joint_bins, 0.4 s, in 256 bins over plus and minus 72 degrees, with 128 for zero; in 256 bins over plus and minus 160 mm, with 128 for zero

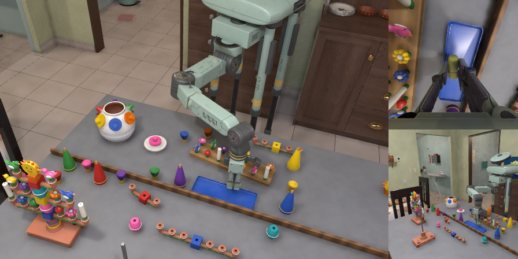R joints 1 98 -90 79 -82 91 -39, 689 378 67, 0 1 -100, 88 47 1, 21. Torso joints 609. Base. Camera 1468 773 1085, -60 -45 -66, -63 78 3

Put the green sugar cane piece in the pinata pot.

152 133 139 143 136 135 128 40 126 128 128 128
